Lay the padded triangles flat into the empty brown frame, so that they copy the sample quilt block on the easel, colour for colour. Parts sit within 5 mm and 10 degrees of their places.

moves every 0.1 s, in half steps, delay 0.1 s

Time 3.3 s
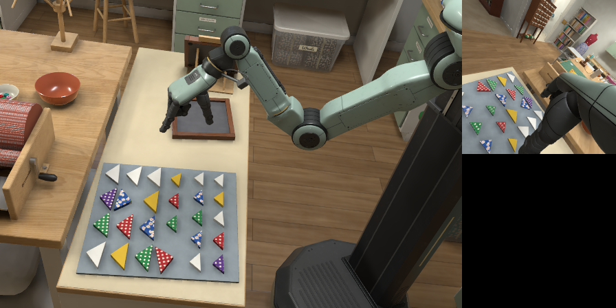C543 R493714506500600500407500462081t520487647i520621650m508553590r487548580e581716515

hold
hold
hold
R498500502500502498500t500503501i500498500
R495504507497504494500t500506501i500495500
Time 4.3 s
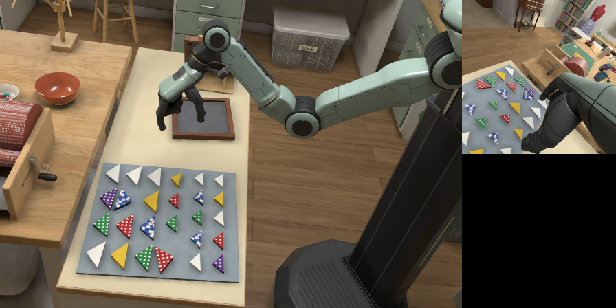C543 R488719515524597490405521476059t520503649i520609650m508553590r486548580e573705521

R488514554490528465500t500510497i500490496
R496510553490528465500t500510490i500489490
R500506550492526465500t501511484i501490485
R505504542493522471500t502508484i502491485
R508500533495518476500t501505490i501497492
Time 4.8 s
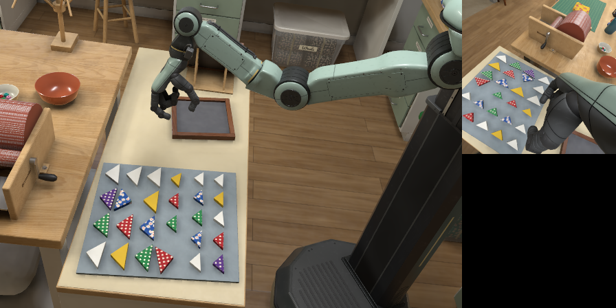C543 R488722528550582472414551495032t521521633i521591634m508553590r486548580e564689530

R507500521498512486500t501504495i500502502
R503498510499506494500t500505498i499501504m500500498r500500499
Rt500500499i500499497m500499500r500501500
Rt499499502i500498499m500499500
Rt500504501i501494498m500500498r500500498
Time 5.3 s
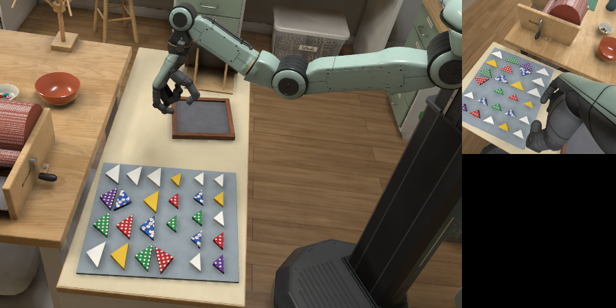C543 R489722531554578468418557500028t522524629i522590632m508552589r486549580e563685532

Rt501510498i502490498m500500496r500500496
Ri501490496
Rt501497500i500502499m500500503r500500502 B504500494
Rt500492501i499508500 B511500482
B518500470
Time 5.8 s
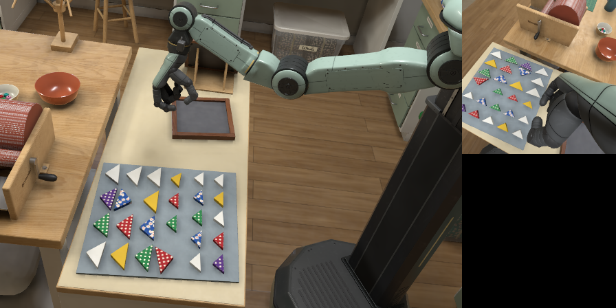C543 R488721535553578467418557502022t522528629i522585630m508552589r487549579e561685534

R494504505 B524499460
R496502504 B529499451
B533498446
B535498442
R500500502 B536498441
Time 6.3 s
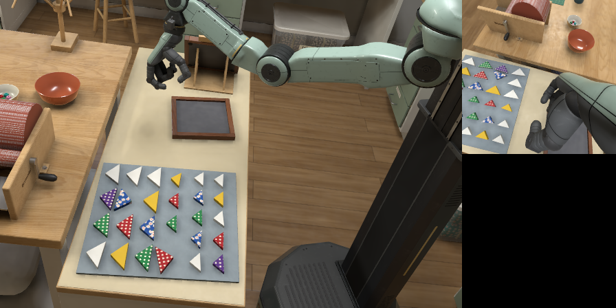C543 R479721565546578457420557517027t522524629i522589630m508552590r486549579e552685550

B535498444
B532498448
B527499455
B521499464
R502498496 B516499474
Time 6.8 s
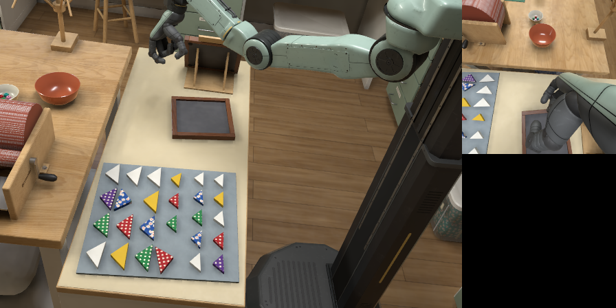C543 R476722596537578449424557532027t522524629i522589630m508552590r486549579e545685567

B509499486
R499500494
R502498496
hold
hold
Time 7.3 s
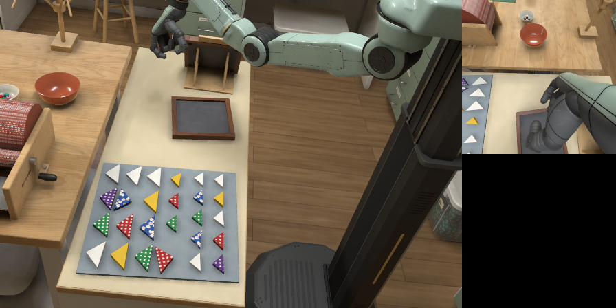C543 R476721599536578448425557534027t522524629i522589630m508552590r486549579e544685569

hold
hold
hold
hold
R503498506500502500500 B500500500
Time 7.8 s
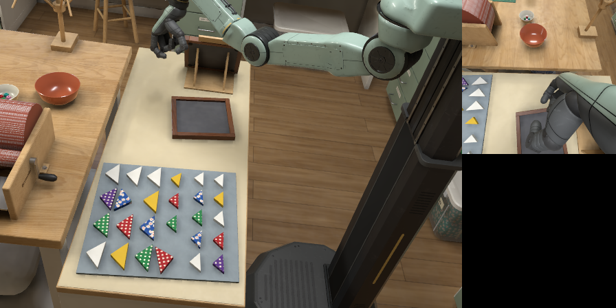C543 R476721599536578448425557534027t522524629i522589630m508552590r486549579e544685569

R506496515500508500500
R513490541502518498500
R524482566502528498500
R537476590504540498500
R546476605504546498500
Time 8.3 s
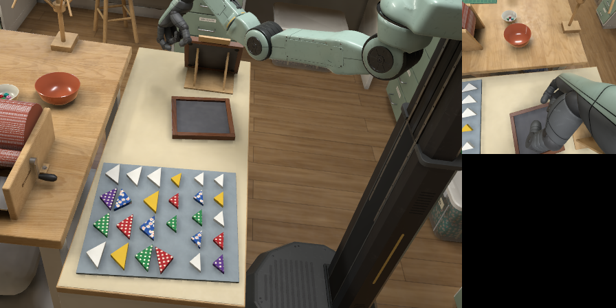C543 R481718613525578443435558550027t522524629i522589630m508552590r486549579e548681576

R555478608504548498500
R559484608504550498500
R563488606506548497500
R568492603506546497500
R572498600504546498500
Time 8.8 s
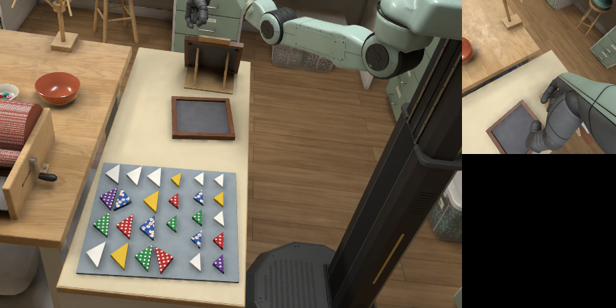C543 R496714643499580439466557575027t522524629i522589630m508552590r486549579e559675588

R576506598504546498500
R579510594506546497500
R583514591506544497500
R586520585506542499500
R588524580506542499500
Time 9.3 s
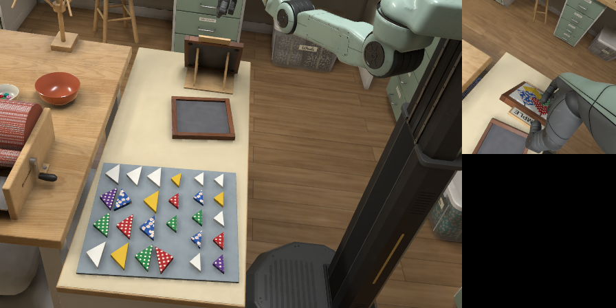C543 R518717669475581448502555584027t522524629i522589630m508552590r486549579e572671597

R590528578506542499500
R589528572506538499500
R581524559506532499500
R564518545504526500500
R539514528504518500500
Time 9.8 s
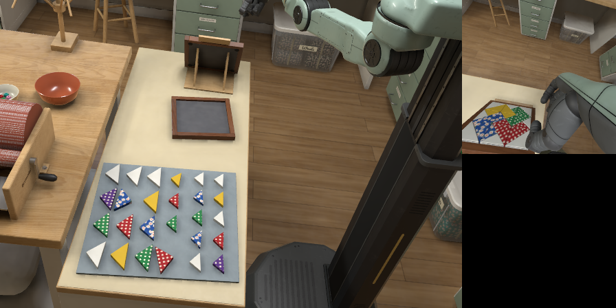C543 R540724688460583461530552580027t522524629i522589630m508552590r486549579e584670602

R518506512502508498500
R506502503
R500498500502500500500
hold
hold
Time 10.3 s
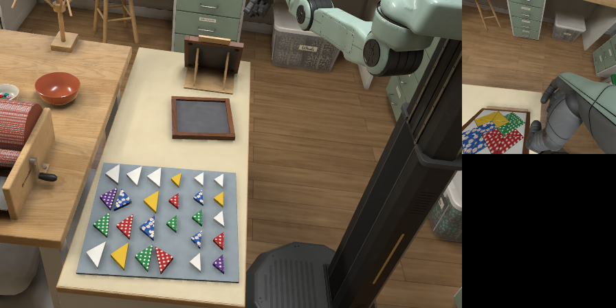C543 R542725690459584464534551579027t522524629i522589630m508552590r486549579e585671603

R493498493
R484498484
R466494466502496498500
R450490449504494498500
R434488433504492498500
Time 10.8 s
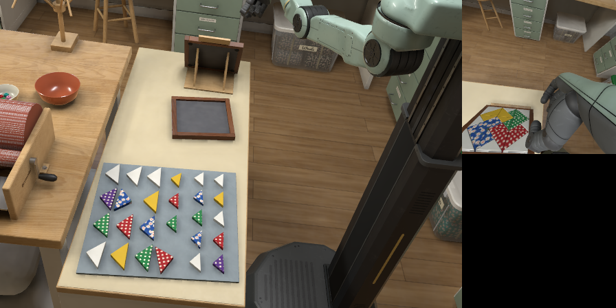C543 R535723683460585465532549581027t522524629i522589630m508552590r486549579e582680598

R422486420504490498500
R415484411504488498500
R413486405506488495500
R412488401506488495500
R414490397506488497500
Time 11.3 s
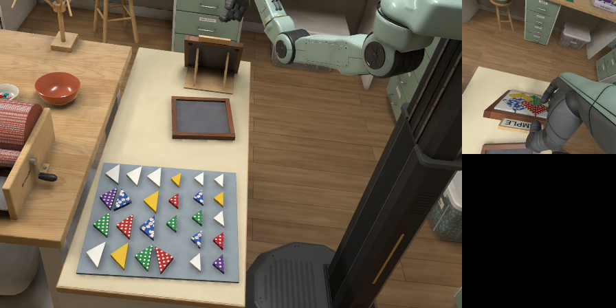C543 R513720659467588467526543587027t522524629i522589630m508552590r486549579e569695584

R417492395508488499500
R419496393508488499500
R423498392508488497500
R425500390508490497500
R429504387508490499500
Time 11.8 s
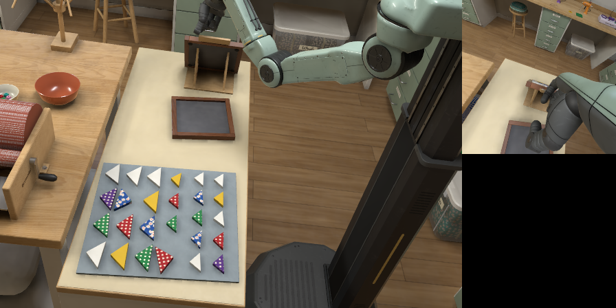C543 R492719629472592472517534592027t522524629i522589630m508552590r486549579e557705566

R433506387508488499500
R437508387508490497500
R438510384508490499500
R438510382508490499500
R442510384508490499500
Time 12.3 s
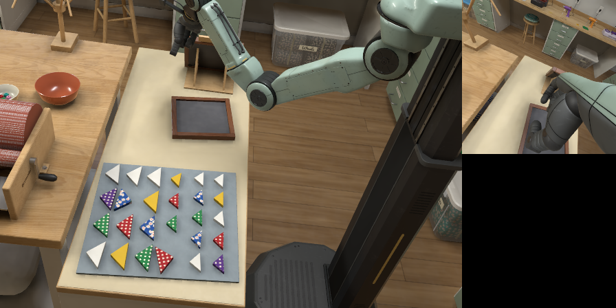C543 R474721597475594478509525596027t522524629i522589630m508552590r486549579e549712546

R442510382508490499500
R444512382506492497500
R444510382506492497500
R446508381506492499500
R446506381506492499500
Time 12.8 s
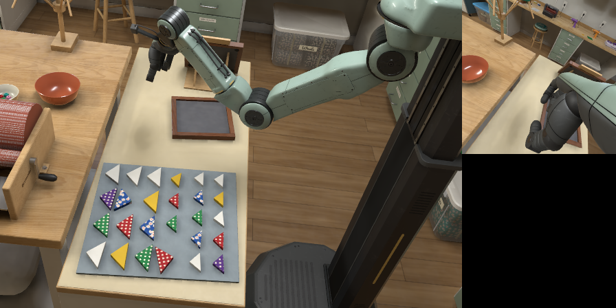C543 R458724564478596483501518598027t522524629i522589630m508552590r486549579e543714527

R448504381506492497500
R448502379506492499500
R448500379506492499500
R450498379506494499500
R452500379506494499500
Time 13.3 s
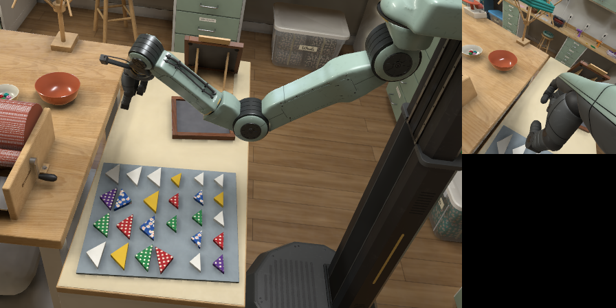C543 R444725531481597488495511599027t522524629i522589630m508552590r486549579e536708508

R452502379506494501500
R452502379506496503500
R454508382506496501500
R459516392506496501500
R464522399504496504500
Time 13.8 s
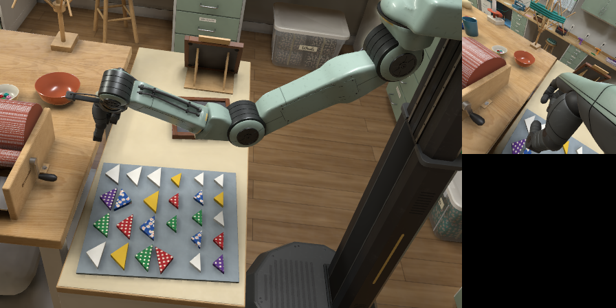C543 R432727498481598494491504599027t522524629i522589630m508552590r486549579e530696489

R470522417504496504500
R474520433504496504500
R477520442
R485514459502498502500
R492506479
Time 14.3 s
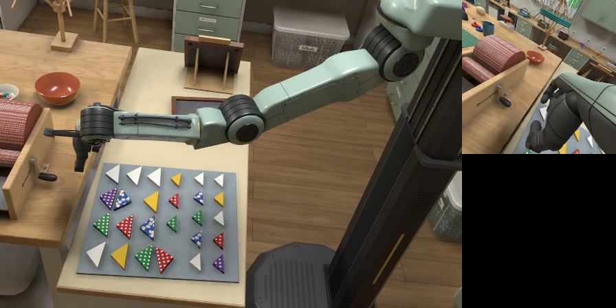C543 R425732480480598498488500599027t522524629i522589630m508552590r486549579e526683478

R497502492
hold
hold
R500502502
R500508500e500506500
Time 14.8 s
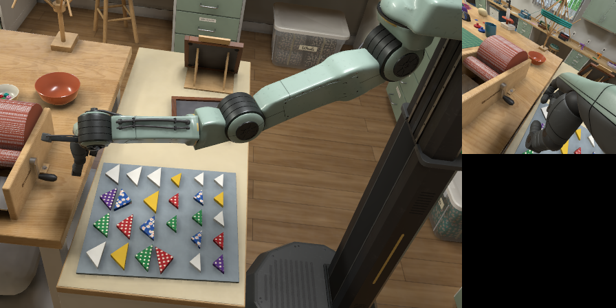C543 R425733479479598498488500599027t522524629i522589630m508552590r486549579e526682478

R500516500e500514500
R500526500e500526500
R500536500e500534500
R500546500e500538500
R500544500e500538500
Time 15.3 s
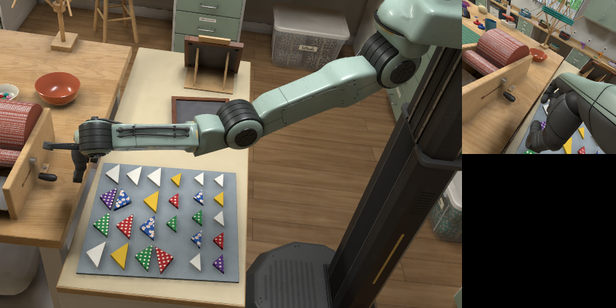C543 R425742479479598498488500599027t522524629i522589630m508552590r486549579e526689478

R500538500e500538500
R500536500e498538500
R500538500e498538500
R500536500e500538500
R500538500e500538500
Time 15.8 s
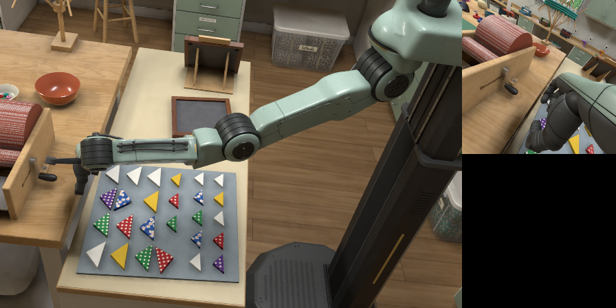C543 R425753479479598498488500599027t522524629i522589630m508552590r486549579e526700478

R500538502e500538500
R500536502e500536500
R500534500e500534500
R500534500e500534500
R500530500e498534500
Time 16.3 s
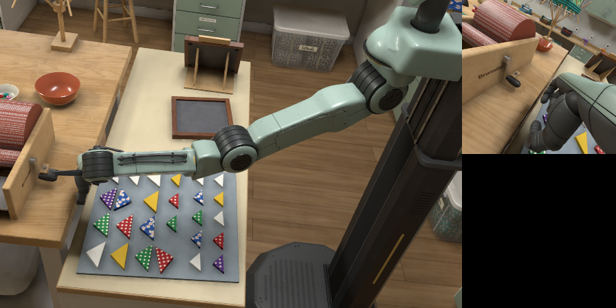C543 R425763479479598498488500599027t522524629i522589630m508552590r486549579e526710478

R500532500e498536500
R500538500e500538500
R500538500e500538500
R500536500e500536500
R500534500e500536500
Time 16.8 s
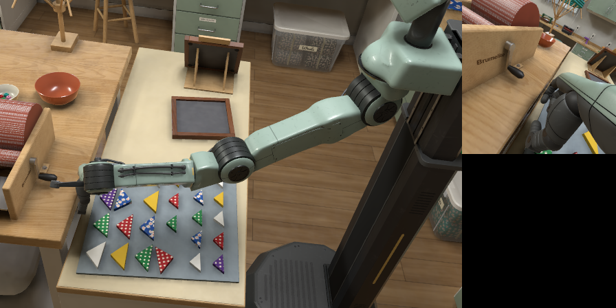C543 R424773479479598498488500599027t522524629i522589630m508552590r486549579e526720478

R500534500e500536500
R500536500e500536500
R500534500e500536500
R500528500e500536500
R500516500e500528500
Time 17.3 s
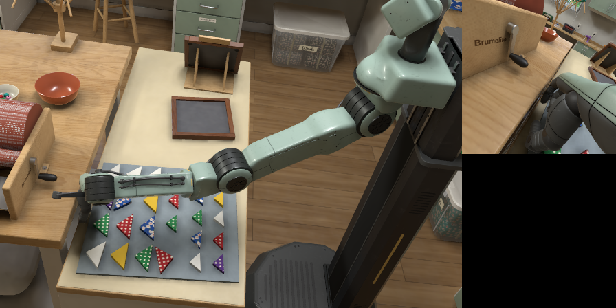C543 R424782479479598498488500599027t522524629i522589630m508552590r486549579e526730478

Re500512500
hold
hold
hold
R502504500
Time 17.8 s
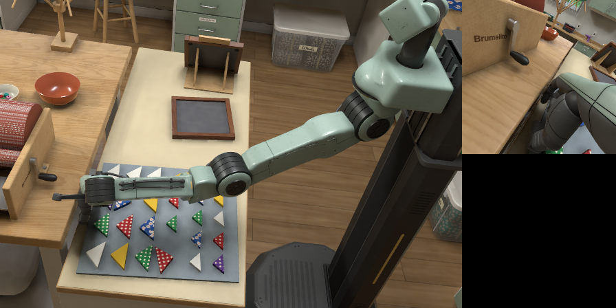C543 R424782479479598498488500599027t522524629i522589630m508552590r486549579e526732478

R502512500
R504520500
R504526502
R500526500
R500522500
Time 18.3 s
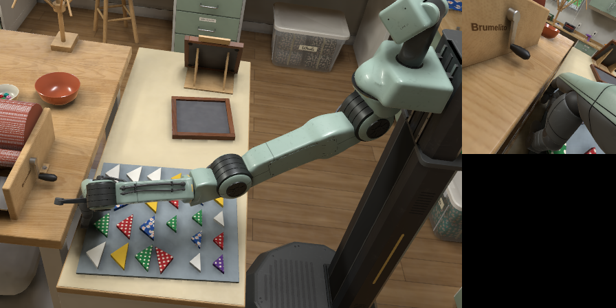C543 R425788479479598498488500599027t522524629i522589630m508552590r486549579e526733478

R502516500
R504510500
R508504501
R514502500
R522502499
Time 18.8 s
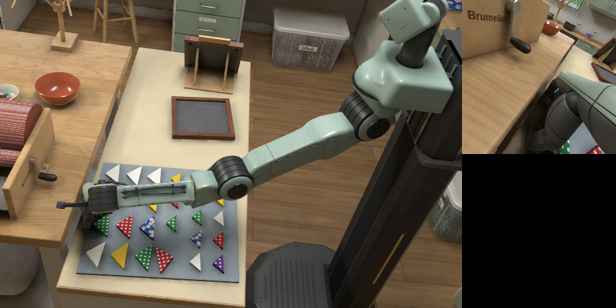C543 R427790479479598497488500599027t524524629i522589630m508552590r486549579e528737478

R524502499t497500500
R524502499
R518502500
R512502501t497499500
R506498499
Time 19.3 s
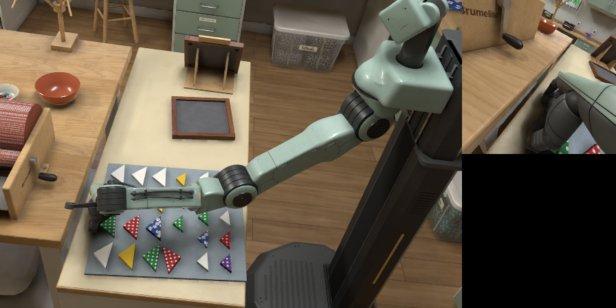C543 R431790479479598497488500599027t523524628i522589630m508552590r486549579e532744479

R502492500t497499500
R498480500t497499500
R496472500500500500500t499500500
R498470500t501500500
R500476502
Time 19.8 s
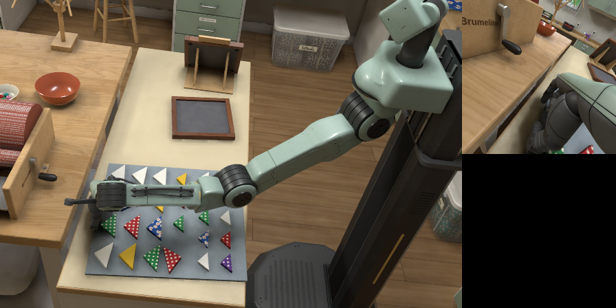C543 R431784478479598498488500599028t521524628i522589630m508552590r486549579e531743479

R500488500
hold
R500500500
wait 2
R500496500
R500486500e500486500
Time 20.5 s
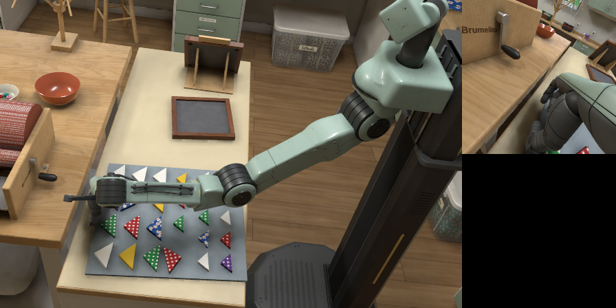C543 R431783479479598498488500599028t521524628i522589630m508552590r486549579e531742478

R500474500e500472500
R500464500e500464500
R502458500e500462500
R500450500e500458500
R500452500e498458500
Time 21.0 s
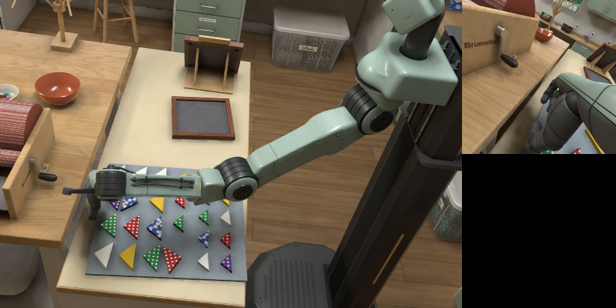C543 R431773478479598498488500599028t521524628i522589630m508552590r486549579e531733478

R500458500e500460500
R500462500e500460500
R500462500e500460500
R500462500e500462500
R500464502e500464500
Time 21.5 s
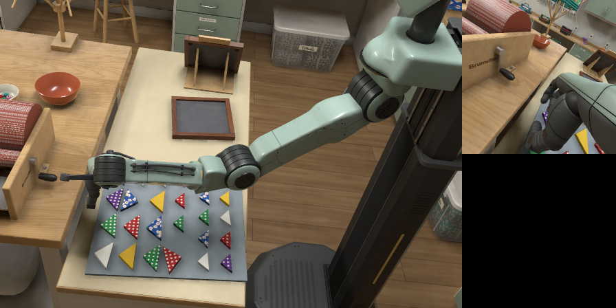C543 R431761478479598498488500599028t521524628i522589630m508552590r486549579e530721478

R500464502e500464500
R500464500e500462500
R502462500e500460500
R502458500e500458500
R500458500e500456500
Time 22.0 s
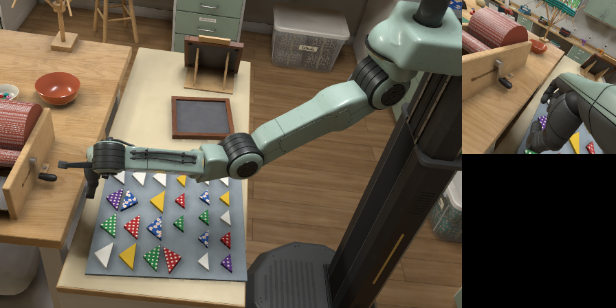C543 R431751479479598498488500599028t521524628i522589630m508552590r486549579e531711478

R500456500e500456500
R500456500e500456500
R500456500e500456500
R500456500e500456500
R500458500e500458500
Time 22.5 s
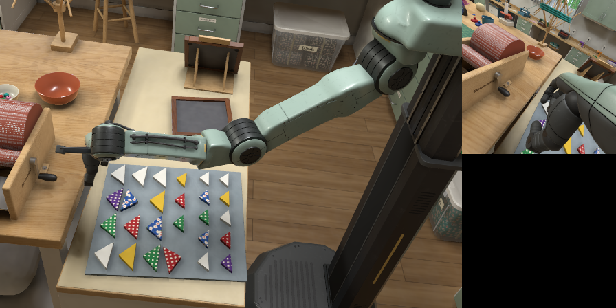C543 R431738479479598498488500599028t521524628i522589630m508552590r486549579e531698478

R500460500e500460500
R500464500e500462500
R500470500e500464500
R500478500e502470500
R500488500e502484500
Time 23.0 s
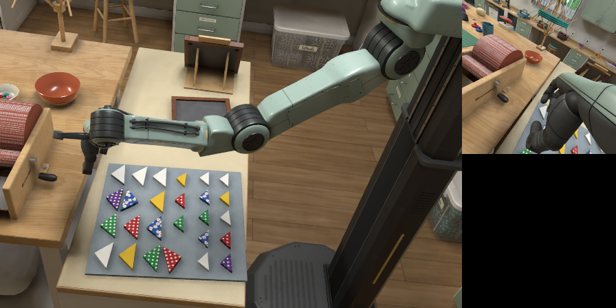C543 R431729479479598498488500599028t521524628i522589630m508552590r486549579e531688478

hold
R500500500
hold
hold
R505498506500496500500
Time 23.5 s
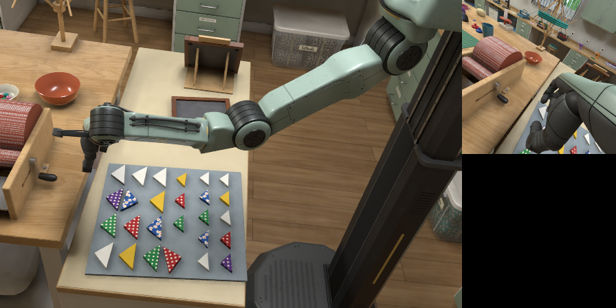C543 R431728478479598498488500599028t521524628i522589630m508552590r486549579e531688478

R509502511500492498500
R521512522500482496500
R532520531502472496500
R538530536502466496500
R545540541502460496500
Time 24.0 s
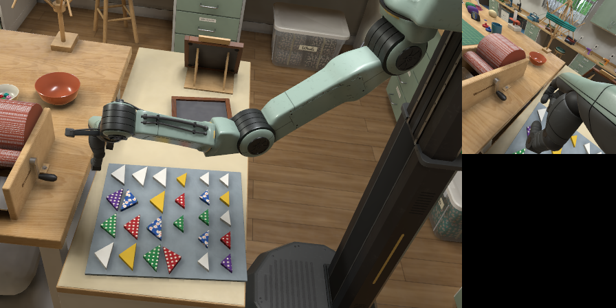C543 R437731484483598495471500596028t521524628i522589630m508552590r486549579e539703485

R548550547503456494500
R552560550503454494500
R557566554503450494500
R561570557505446493500
R563572559507442495500
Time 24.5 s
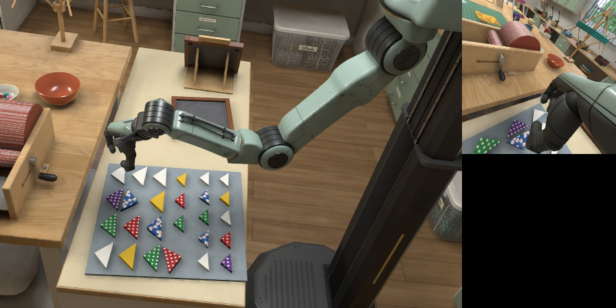C543 R452747497492599492432500573028t521524628i522589630m508552590r486549579e561725499

R565574561507440495500
R565574559506442495500
R563574557506444497500
R561576555508446497500
R554574546508454497500
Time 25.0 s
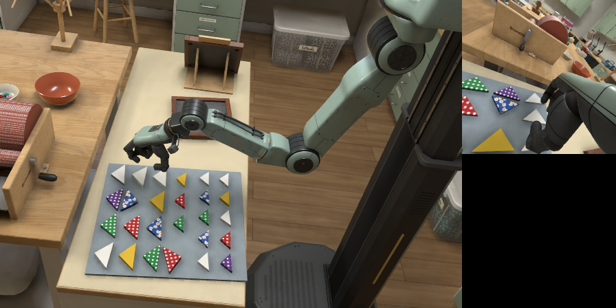C543 R470768514499600497403500526028t521524628i522589630m508552590r486549579e585736510

R536568530504470500500
R518556518502484500500
R507536507
R502518502500498500500
hold
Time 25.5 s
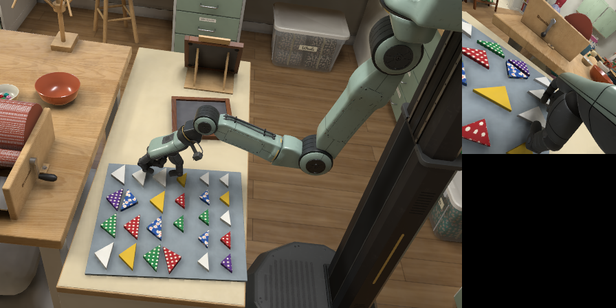C543 R477782520500600500400500505028t521524628i522589630m508552590r486549579e591738512

hold
R494510503
R488520503
R490520503
R496514500
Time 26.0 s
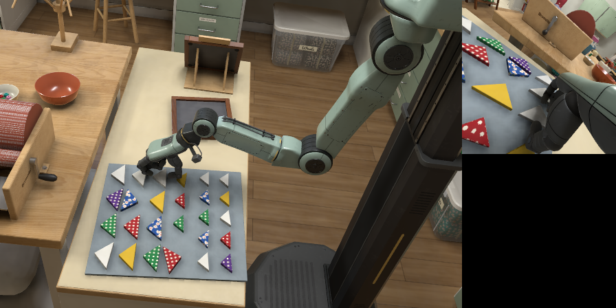C543 R475785521500600500400500505028t521524628i522589630m508552590r486549579e590737512

R500508500
hold
hold
Rt500502500i500498500
Rt501505500i501495500
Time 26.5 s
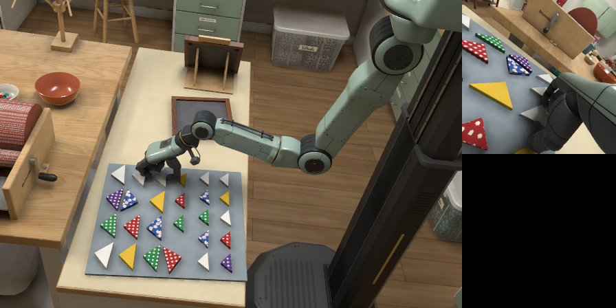C543 R475787521500600500400500505027t522524629i522588630m508552590r486549579e590737512

hold
Rt501504500i501495500
Rt500499500i500499500
Rt500501499i500498499m500500498r500500499
Ri500498499m500499496r500500496
hold
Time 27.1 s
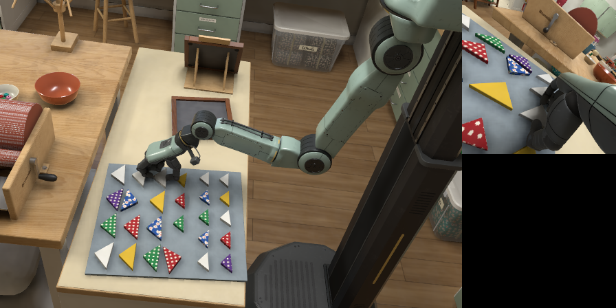C543 R475787521500600500400500505022t522527628i523584630m508552588r486549578e590737512

Rt500502500i500498500m500500496r500500496
Rr500501497
Rm500501497
hold
R500496500
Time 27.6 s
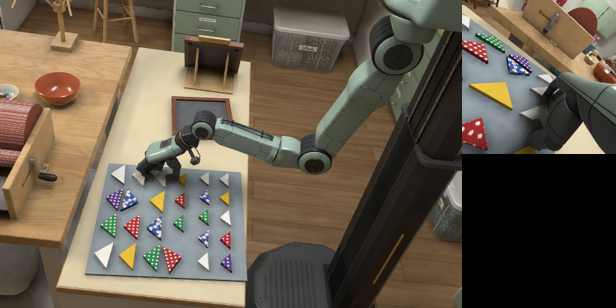C543 R475787521500600500400500505022t522527629i522584630m508553583r486550573e590737512

R500490500
R500480500
R500470502500498500500
R499468510500490500500
R499474522500480500500
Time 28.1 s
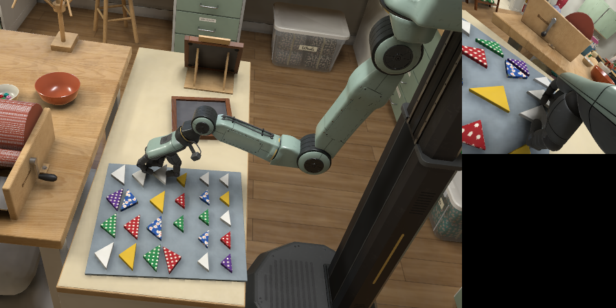C543 R475781522500600500400500501022t522527629i522584630m508553583r486550573e589737513

R499486540500466500500
R500496554500454500500t500503499i501497499m500500499
R499498563500450500500i501496499r500500499
R499498563500448498500m500500498
R499500564500444498500r500500499
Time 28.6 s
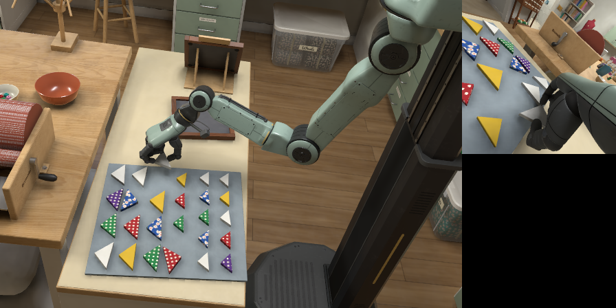C543 R475779536500600500408500460022t522527629i523584631m508553582r486550572e580734522

R498504569500442500500r500500499
R498508571500442500500
R499518563500448498500
R500526550500456498500
R500530536500470500500
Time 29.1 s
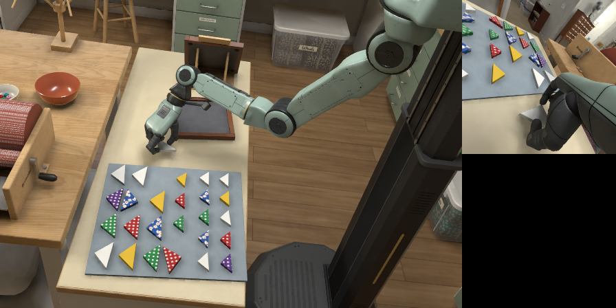C543 R474783553500600500440500420022t522527629i523584631m508553581r486550572e563721538

R501530522500482500500
R501522510502490500500
R500512504
R500506500
hold
